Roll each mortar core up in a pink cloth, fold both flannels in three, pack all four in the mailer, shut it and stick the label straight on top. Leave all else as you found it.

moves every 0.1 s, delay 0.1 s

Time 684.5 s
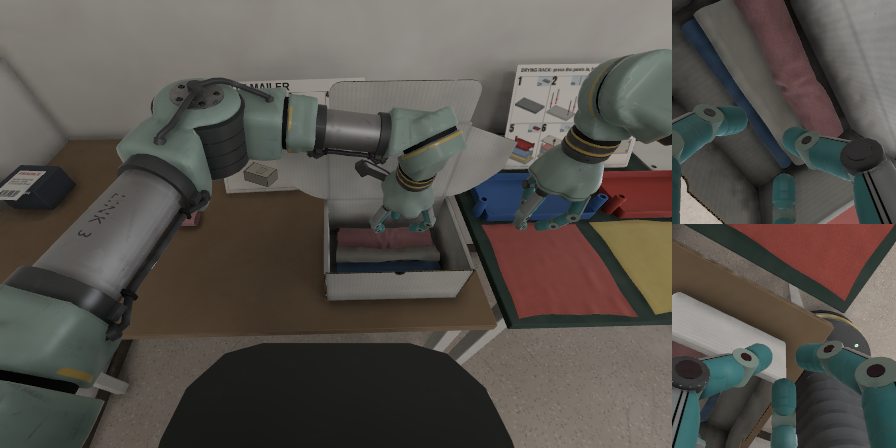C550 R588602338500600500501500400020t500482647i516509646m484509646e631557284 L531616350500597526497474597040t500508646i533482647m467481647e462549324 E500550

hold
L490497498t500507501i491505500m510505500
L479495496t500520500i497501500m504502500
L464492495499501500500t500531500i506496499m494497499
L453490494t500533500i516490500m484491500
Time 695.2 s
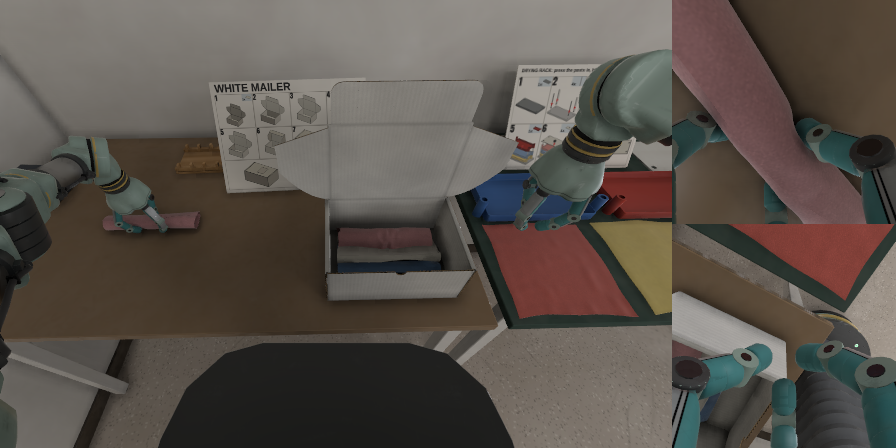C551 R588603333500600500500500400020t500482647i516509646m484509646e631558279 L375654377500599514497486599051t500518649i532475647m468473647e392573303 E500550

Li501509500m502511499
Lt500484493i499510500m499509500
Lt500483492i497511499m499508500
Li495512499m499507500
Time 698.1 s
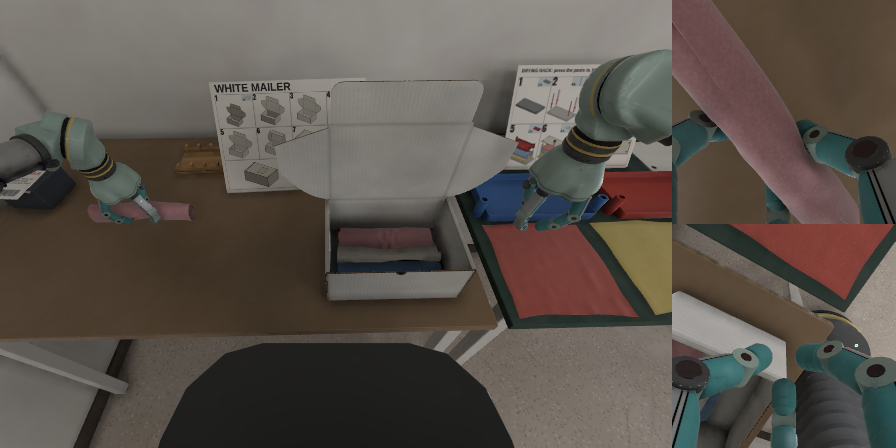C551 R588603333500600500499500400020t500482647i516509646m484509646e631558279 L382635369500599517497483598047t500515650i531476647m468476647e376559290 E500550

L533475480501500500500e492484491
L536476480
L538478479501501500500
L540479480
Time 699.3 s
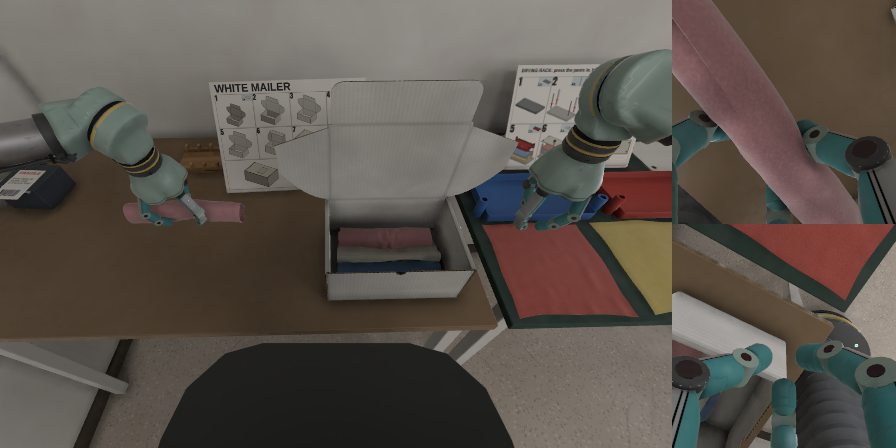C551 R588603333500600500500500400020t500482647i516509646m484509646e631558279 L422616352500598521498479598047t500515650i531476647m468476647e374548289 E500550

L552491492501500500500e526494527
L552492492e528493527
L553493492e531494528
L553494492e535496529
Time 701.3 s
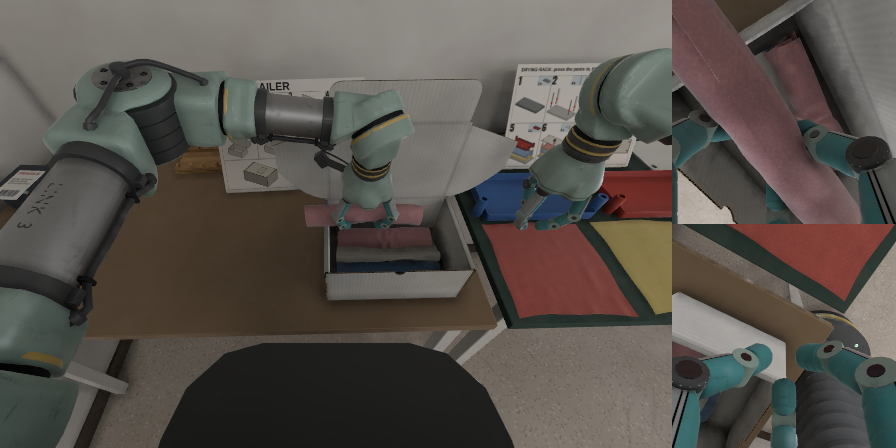C550 R589601339500600500500500400020t500482647i516509646m484509646e631556284 L515610352499597524498476597047t500516650i531476647m468476647e446544328 E500550

L531507499
L530509499
L525509499
L518507499501500500500
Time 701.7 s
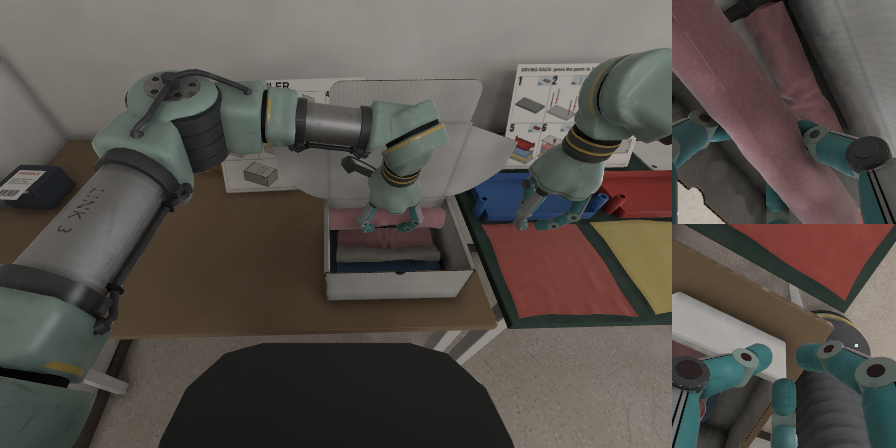C550 R588601339500600500500500400020t500482647i516509646m484509646e631556285 L527613352500597525498475597047t500516650i531476647m468476647e458546327 E500550

L510503500
hold
L500499499
hold
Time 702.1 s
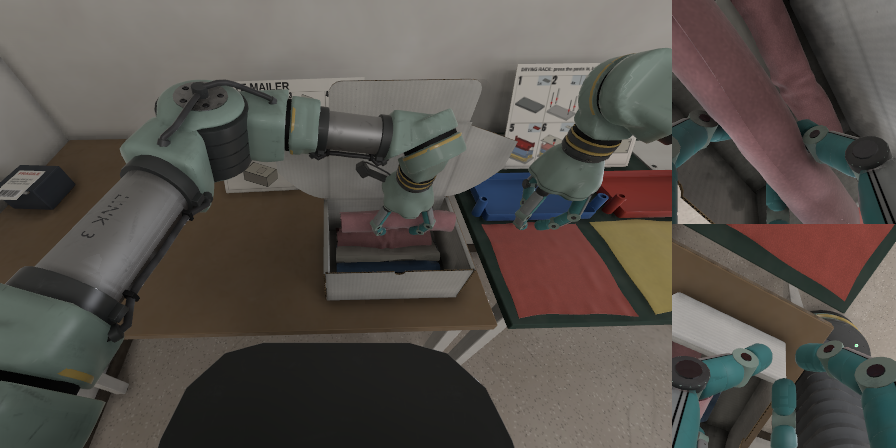C550 R588601339500600500500500400020t500482647i516509646m484509646e631556285 L532616352500597526498474597047t500516650i531476647m468476647e463548326 E500550

hold
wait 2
L498498499
L497498499
hold
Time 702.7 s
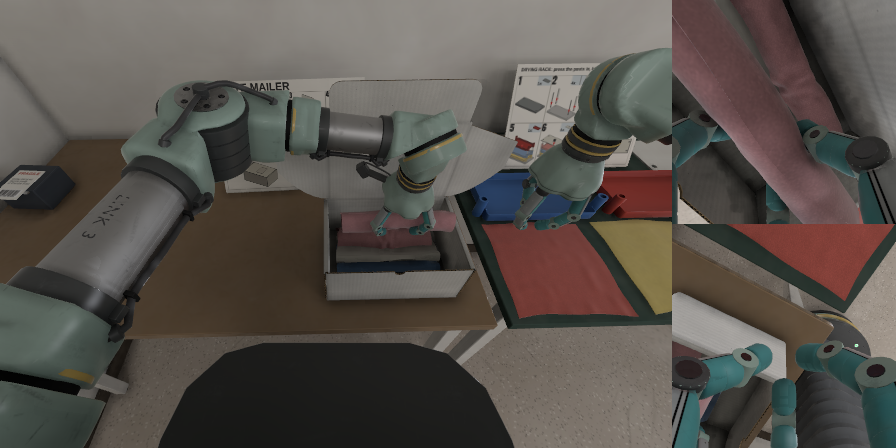C550 R588601339500600500500500400020t500482647i516509646m484509646e631556285 L532616352500597526498474597047t500516650i531476647m468476647e463548326 E500550

L497498499
L498498499
hold
hold
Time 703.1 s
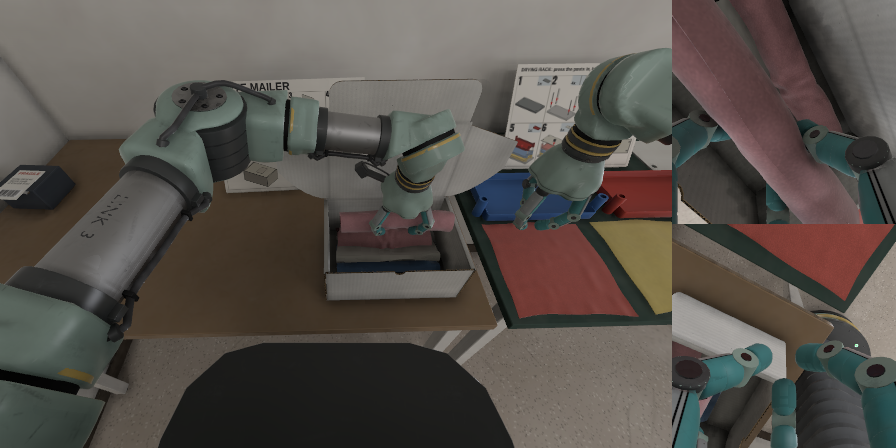C550 R588601339500600500500500400020t500482647i516509646m484509646e631556285 L531616352500597526498474597047t500516650i531476647m468476647e462548326 E500550

hold
L499502499
L498507499
L498515499
L498520499
L498523499
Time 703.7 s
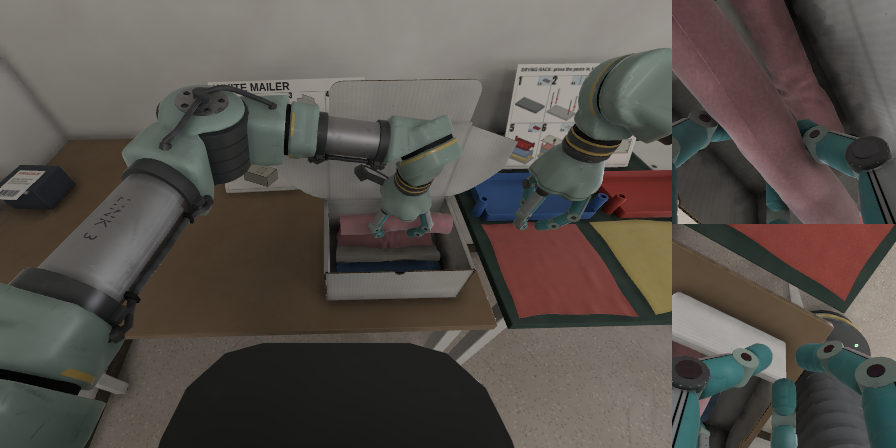C550 R588601339500600500500500400020t500482647i516509646m484509646e631556285 L531619352500597526498474597047t500516650i531476647m468476647e462550326 E500550

L498523500499500500500
L498524499
L498524500
L498522499
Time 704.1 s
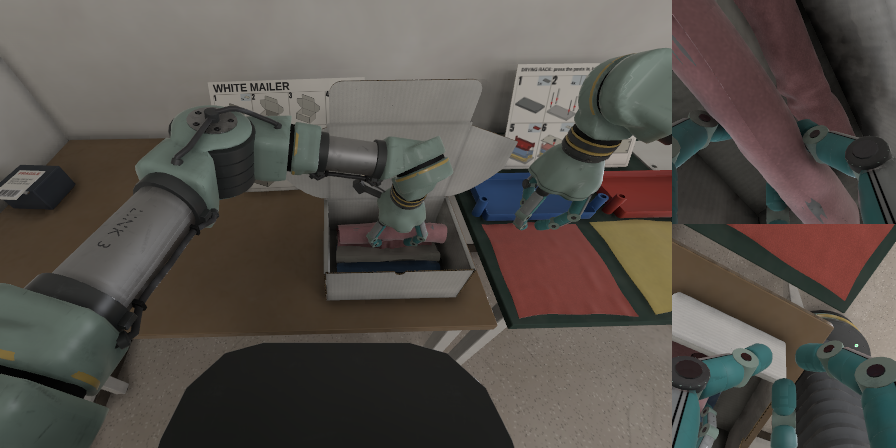C550 R588601339500600500500500400020t500482647i516509646m484509646e631556285 L531628353500597525497475597047t500516650i531476647m468476647e463556326 E500550

L498518500
L499514500499500499500
L499512500
L498511499
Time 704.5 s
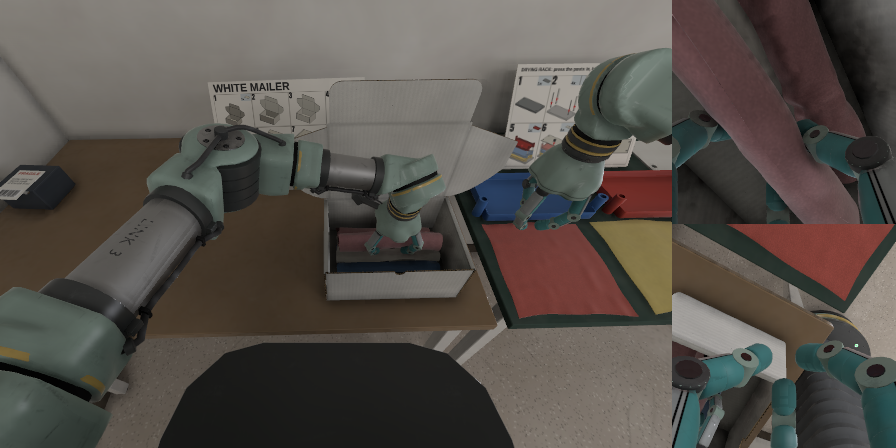C550 R588601339500600500500500400020t500482647i516509646m484509646e631556285 L531635353500597524497476597047t500516650i531476647m468476647e463561326 E500550

L498511499
L499511500499501500500
L499511500
L499510501499500500500
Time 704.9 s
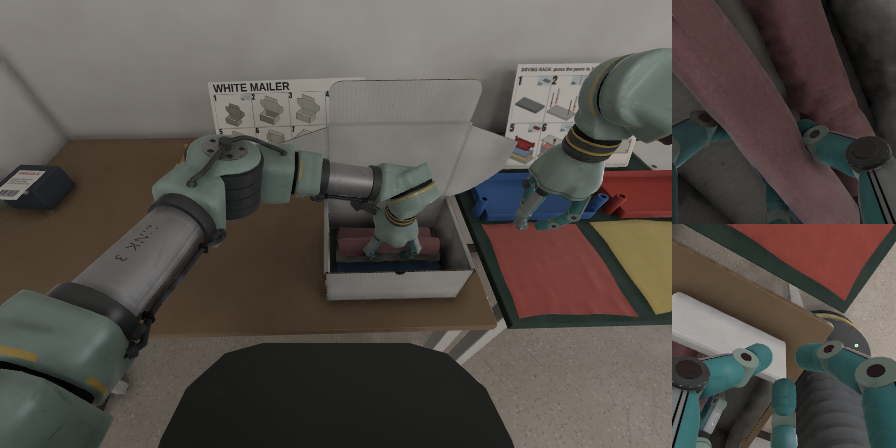C550 R588601339500600500500500400020t500482647i516509646m484509646e631556285 L530640353500597523498477597047t500516650i531476647m468476647e463565325 E500550

L499510500499500500500
L499509500499500500500
L499506500499500500500
hold
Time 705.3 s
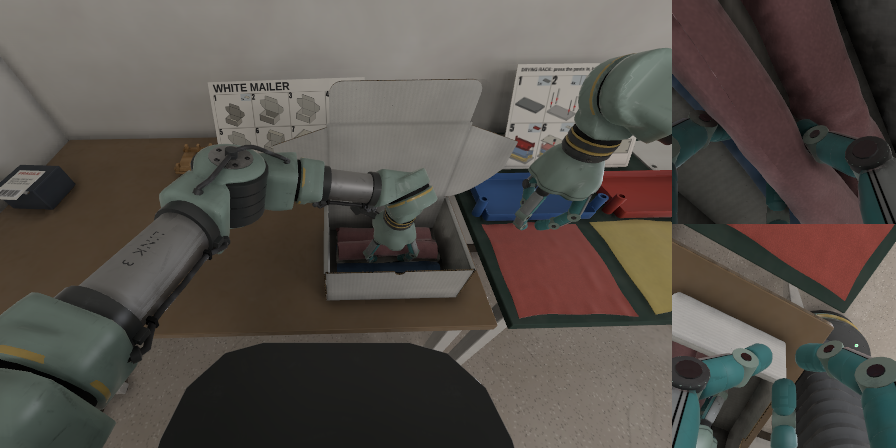C550 R588601339500600500500500400020t500482647i516509646m484509646e631556285 L530644354500598522498478598047t500516650i531476647m468476647e464568324 E500550

L499500499
hold
hold
hold
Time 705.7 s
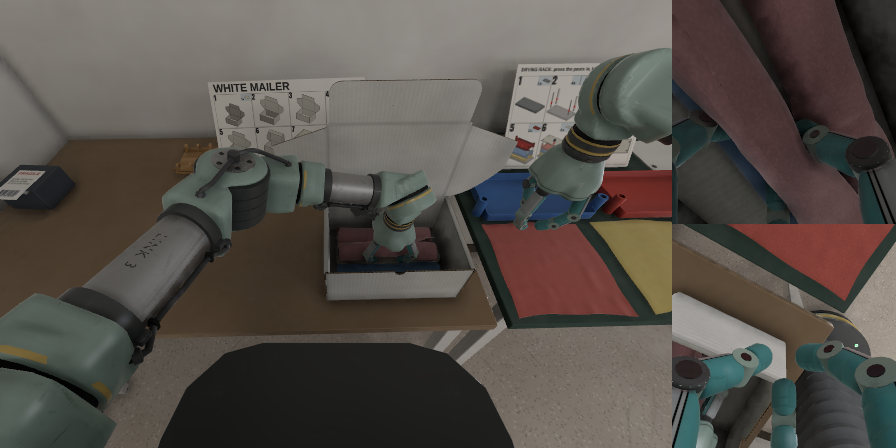C550 R588601339500600500500500400020t500482647i516509646m484509646e631556285 L530646354500598521498479598047t500516650i531476647m468476647e465569324 E500550

hold
Lt500500498i509501500m491501500
Lt500505499i512499501m488499501
Lt500505499i512498501m488498501
Lt500505499i510497500m490497500
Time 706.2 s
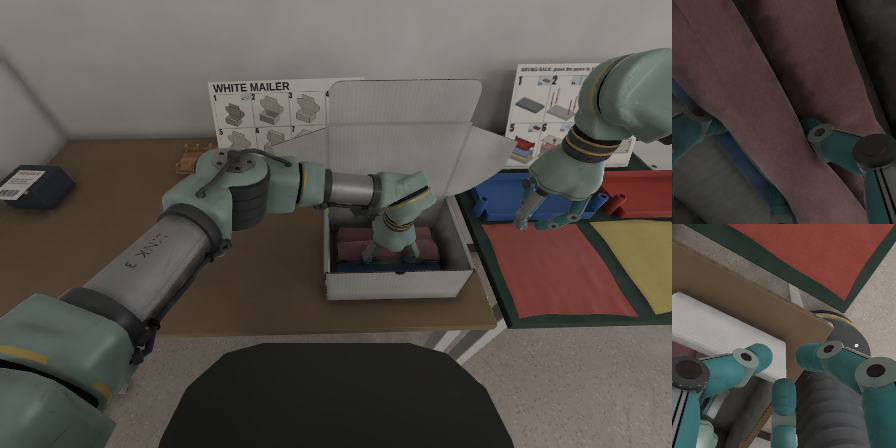C550 R588601339500600500500500400020t500482647i516509646m484509646e631556285 L530646354500598521498479598060t500520649i539475647m460475647e465569324 E500550

Lt500505498i508498499m493498499
L499498499t500505498
Lt500506498
L499499499t500508500
